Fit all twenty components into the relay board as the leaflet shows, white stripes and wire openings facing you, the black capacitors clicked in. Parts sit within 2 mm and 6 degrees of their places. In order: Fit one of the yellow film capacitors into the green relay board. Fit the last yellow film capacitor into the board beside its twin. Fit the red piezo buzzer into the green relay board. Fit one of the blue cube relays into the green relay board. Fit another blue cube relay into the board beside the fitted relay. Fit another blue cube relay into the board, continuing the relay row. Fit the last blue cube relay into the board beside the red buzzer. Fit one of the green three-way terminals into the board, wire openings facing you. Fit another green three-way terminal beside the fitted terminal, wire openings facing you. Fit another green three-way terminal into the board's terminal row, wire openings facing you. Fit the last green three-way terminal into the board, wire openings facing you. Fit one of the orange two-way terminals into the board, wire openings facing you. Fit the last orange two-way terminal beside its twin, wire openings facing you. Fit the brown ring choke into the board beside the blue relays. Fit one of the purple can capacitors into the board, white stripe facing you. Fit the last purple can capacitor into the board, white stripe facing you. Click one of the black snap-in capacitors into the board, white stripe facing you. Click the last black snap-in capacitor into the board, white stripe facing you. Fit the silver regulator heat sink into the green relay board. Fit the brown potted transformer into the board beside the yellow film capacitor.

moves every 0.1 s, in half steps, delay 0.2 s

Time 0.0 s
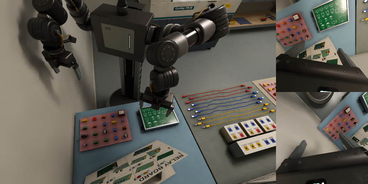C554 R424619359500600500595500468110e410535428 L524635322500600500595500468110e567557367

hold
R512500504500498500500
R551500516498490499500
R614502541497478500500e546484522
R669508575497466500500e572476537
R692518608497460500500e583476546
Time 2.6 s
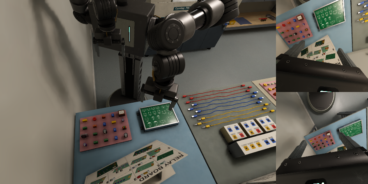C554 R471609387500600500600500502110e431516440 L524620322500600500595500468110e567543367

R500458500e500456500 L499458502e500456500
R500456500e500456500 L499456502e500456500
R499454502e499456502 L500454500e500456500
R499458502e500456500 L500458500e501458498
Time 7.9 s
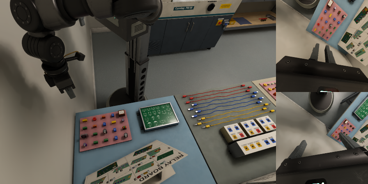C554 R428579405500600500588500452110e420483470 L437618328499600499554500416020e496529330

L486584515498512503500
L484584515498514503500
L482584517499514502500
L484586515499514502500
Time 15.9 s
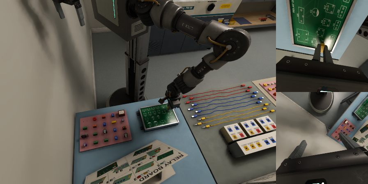C554 R428579405500600500588500452110e420483470 L561691360508600502477500597010e584566350

L498508499
L500510500
L500512500
L502508501
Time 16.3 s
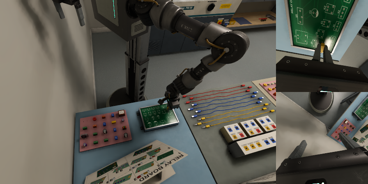C554 R428579405500600500588500452110e420483470 L560693360508600502477500597010e582567349

hold
hold
hold
L497500500499500502505
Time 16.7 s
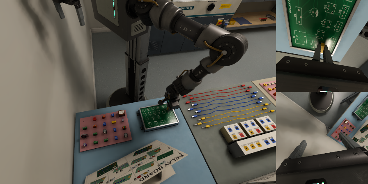C554 R428579405500600500588500452110e420482470 L560695360508600502477500597010e582568348

hold
L500500500
hold
L496492499
L485480496
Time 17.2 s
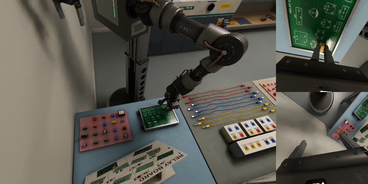C554 R428579405500600500588500452110e420483470 L560695360507600501477500597015e582568348

L469472491
L450474487
L426482482502500501505
L408492476500500503500
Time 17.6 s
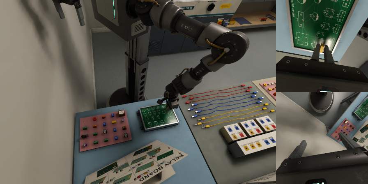C554 R428579405500600500588500452110e420483470 L556691358507600501477500597015e583567349

L398498473
L395500473499500502500
L393500472500500503500
L393500472
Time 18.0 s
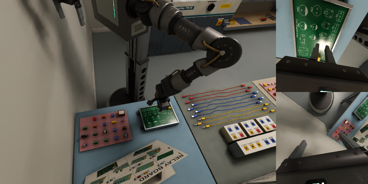C554 R428579405500600500588500452110e420483470 L540689354505600501477500597020e577572343

L395500473499500502500
L393498472
L395500470499500502500
L393500472500500503500
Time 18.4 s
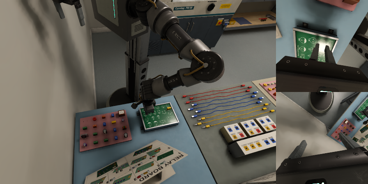C554 R428579405500600500588500452110e420482470 L519689349504600501477500597020e562580334

L395500473499500504500
L396500472e409514471
L399500474e406510474
L404498475499500502500e416510482
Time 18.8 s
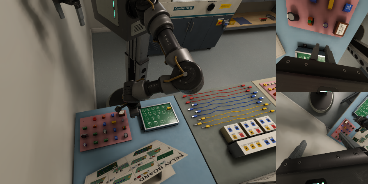C554 R428579405500600500588500452110e420483470 L495689342501600501477500597020e541587326

L416502479
L435510483499500502500
L454514488
L472510494
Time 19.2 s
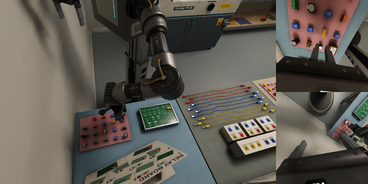C554 R428579405500600500588500452110e420483470 L478689338501600501476500597020e528589324

L485506496
hold
L498502499
hold
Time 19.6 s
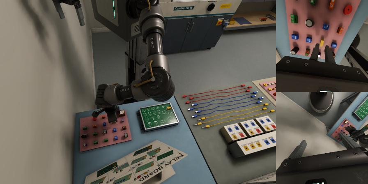C554 R428579405500600500588500452110e420483470 L471692336500600500477500597020e521591323

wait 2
L500512500
L500526500
L502536501
L500536500
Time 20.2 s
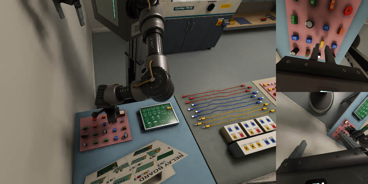C554 R428579405500600500588500452110e420483470 L470693336500600500477500597020e521592324

L500528500
L500516500499500502488
hold
hold
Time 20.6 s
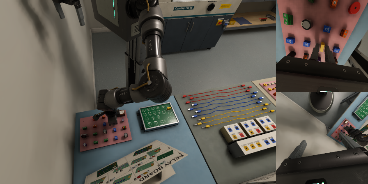C554 R428579405500600500588500452110e420483470 L471700336500600500477500597020e520596325

hold
hold
L500486500
L502470501
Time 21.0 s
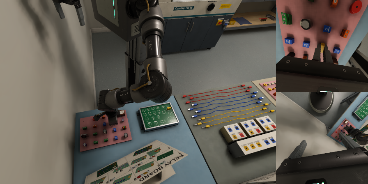C554 R428579405500600500588500452110e420483470 L471700336500600500477500597010e520596325

L509452502500492500500
L521448506501480498500
L541462509500458500500
L562484514500438500500
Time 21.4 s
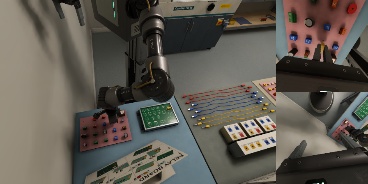C554 R428579405500600500588500452110e420483470 L473692336500600500471500596010e524592324

L585498517500418500500
L600500518502404501500
L607500521502396501500e598476524
L607500521500394500500
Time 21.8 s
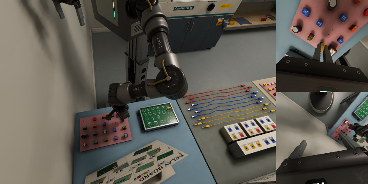C554 R428579405500600500588500452110e420483470 L485690339500600500432500574010e534590325

L609500522501392498500
L606500522501392498500
L607498521500394500500
L607500521500394500500
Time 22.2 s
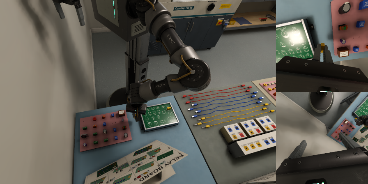C554 R428579405500600500588500452110e420483470 L510690343500600500400500498010e558583333

L609500522500394500500
L607500521500394500500
L607498521500394500500
L606498520500394500500
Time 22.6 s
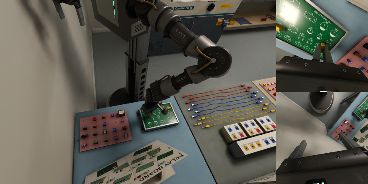C554 R428579405500600500588500452110e420483470 L532690347500600500428500431010e574574341

L598500519500402500500e542456537
L590500518500410500500e536464535
L576500515502424501500
L559500512500442500500
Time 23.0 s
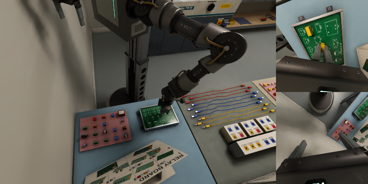C554 R428579405500600500588500452110e420483470 L550690351500600500482500402010e581567347

L538506509500460500500
L525510506500474500500
L512510501
L503508500
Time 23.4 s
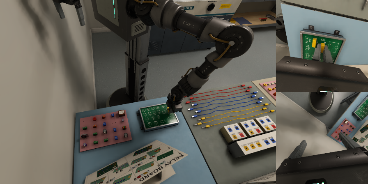C554 R428579405500600500588500452110e420483470 L561691353500600500520500402010e585562351

L500504500500500500500
hold
hold
hold
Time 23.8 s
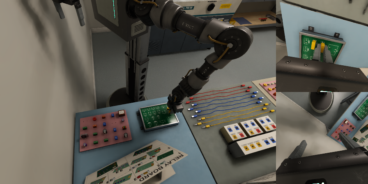C554 R428579405500600500588500452110e420483470 L562692353500600500523500403010e584563351

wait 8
L497504500
L496508499
L497508500501500498500
L499508502
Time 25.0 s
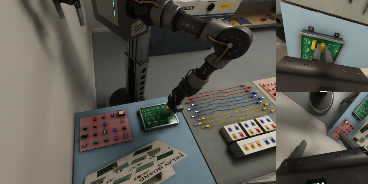C554 R428579405500600500588500452110e420483470 L562693353500600500523500403010e584564350

L500510500
L500512500
hold
hold
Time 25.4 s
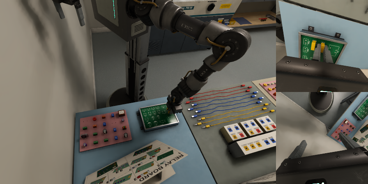C554 R428579405500600500588500452110e420483470 L562695353500600501523501403010e583565349

hold
hold
L500504500500500500505
hold
hold
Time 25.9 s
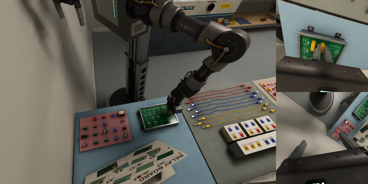C554 R428579405500600500588500452110e420483470 L562695353500600500523500403010e583566349

hold
L500492500
L499478502
L494460501
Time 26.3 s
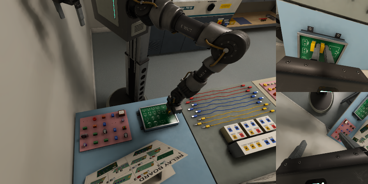C554 R428579405500600500588500452110e420483470 L562696353500600500523500403015e582566349

L484448501
L465452496500502500515
L442472494500504500500
L419490491500506500500
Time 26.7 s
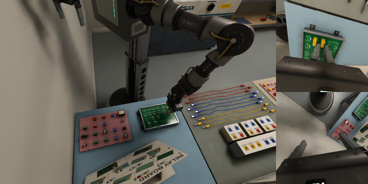C554 R428579405500600500588500452110e420483470 L559686353500600500523500403015e586560353

L400500490500506500500
L388502488500506500500
L384500488500508500500
L383500489500508500500
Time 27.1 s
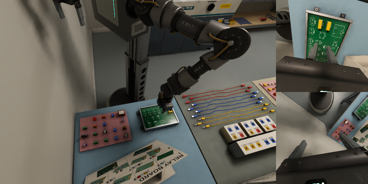C554 R428579405500600500588500452110e420483470 L543685351500600500519500402030e582564349

L383500489500508500500
L382500491500506500500
L384500488500506500500
L384500488500506500500e396544452
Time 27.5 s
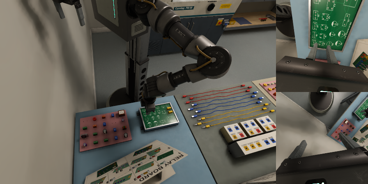C554 R428579405500600500588500452110e420483470 L519685349500600500514500401030e570577338

L384500490500508500500
L384498490500508500500
L383500492500508500500
L384500488498506499500
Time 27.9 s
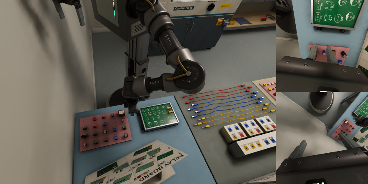C554 R428579405500600500588500452110e420483470 L493685346500600500508500400030e544588327

L386500489500506500500
L386500489500508500500
L384500490500508500500e385500493
L389500491500506500500e387488497
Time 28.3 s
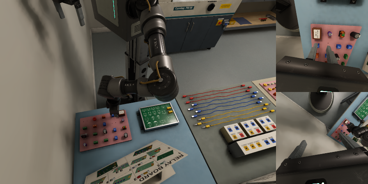C554 R428579405500600500588500452110e420483470 L472685344500600501504500400030e527592324

L394504490499506502500e396492504
L410514492499506502500
L428526493
L449528494500502500500
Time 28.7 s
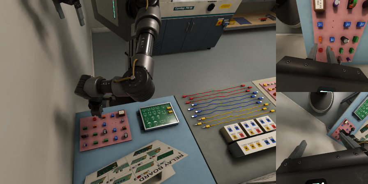C554 R428579405500600500588500452110e420483470 L450686343500600500500500400030e504592324

L468522496500502500500
L484512498
L493504500
hold
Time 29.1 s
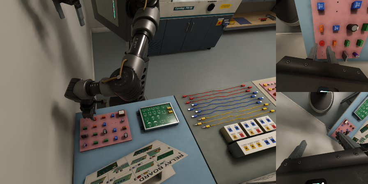C554 R428579405500600500588500452110e420483470 L440691341500600501498501400030e493595327

L500500500
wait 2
L500514500
L499528502
L500538503
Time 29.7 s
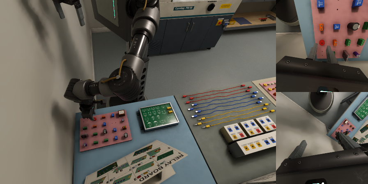C554 R428579405500600500588500452110e420483470 L439691341500600500498500400030e492596327

L500538500
L502530501
L500518500499500502486
hold
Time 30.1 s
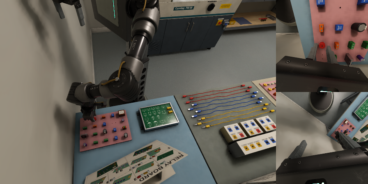C554 R428579405500600500588500452110e420483470 L440698341500600500498500400030e491600329

hold
hold
hold
hold
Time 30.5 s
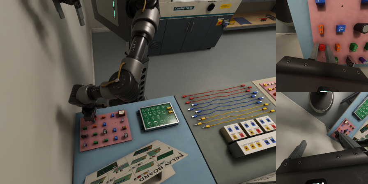C554 R428579405500600500588500452110e420483470 L440700341500600500497500400021e491601330

L498498499
L500486500
L502470501500502500500
L509454502500510500500
L519450502501522498500
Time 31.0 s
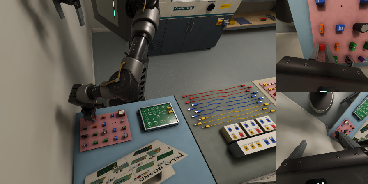C554 R428579405500600500588500452110e420483470 L439699341499600500498500400021e491601329

L537464501501542498500
L557484501500562500500e545474484
L578498499500582500500e563476483
L591500499500596500500e575476484
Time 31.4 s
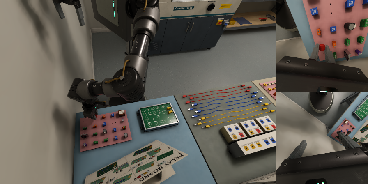C554 R428579405500600500588500452110e420483470 L445691342500600500477500403021e495595326

L598500499500604500500
L599498502500606500500
L597500501500606500500
L599500502501608498500
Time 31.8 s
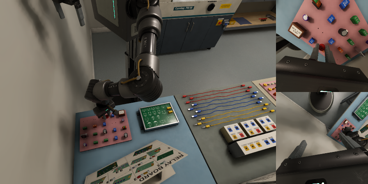C554 R428579405500600500588500452110e420483470 L463690341500600500421500438021e510590323

L600500500501608498500e586478505
L597500501500606500500e586476510
L597500501500606500500
L597500501500608500500
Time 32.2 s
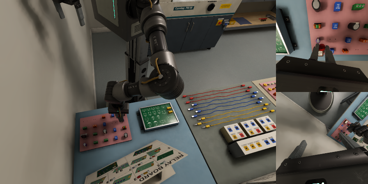C554 R428579405500600500588500452110e420483470 L483690341500600500400500509021e528587323

L597500501500608500500
L597500501500606500500
L590500500500600500500
L581500499502590501500
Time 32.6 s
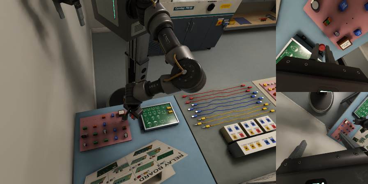C554 R428579405500600500588500452110e420483470 L503691341500600500433500574021e546582327

L567500501502576501500
L553500500500560500500
L537506501500542500500
L523510500500526500500
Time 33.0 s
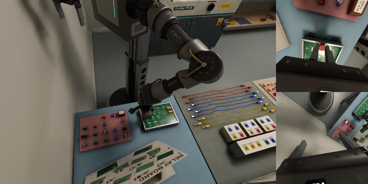C554 R428579405500600500588500452110e420483470 L520691341500600500490500600021e564578335

L510510500500514500500
L504508501
hold
hold
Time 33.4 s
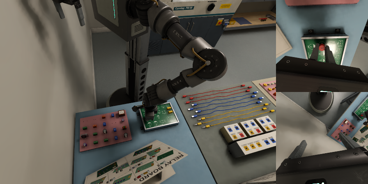C554 R428579405500600500588500452110e420483470 L523692341500600500503500600021e566577336

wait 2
L497502500
L496504499
L497504500
L499506502
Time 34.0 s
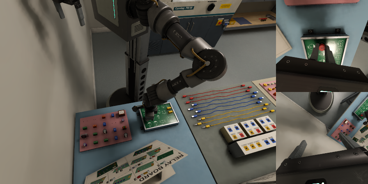C554 R428579405500600500588500452110e420483470 L523693341500600500503500600021e565578336

L499508502
L500512500
hold
hold
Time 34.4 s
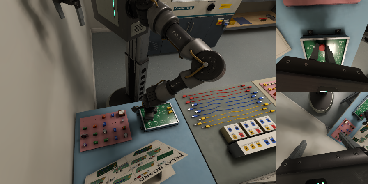C554 R428579405500600500588500452110e420483470 L522694341500600500503500600021e565579335

hold
L500502500500500500510
L500502500500500500505
hold
hold
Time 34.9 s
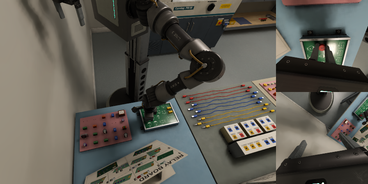C554 R428579405500600500588500452110e420483470 L522695341500600500503500600021e564579335

L500492500
L499476502
L496464502
L488460503500498500500
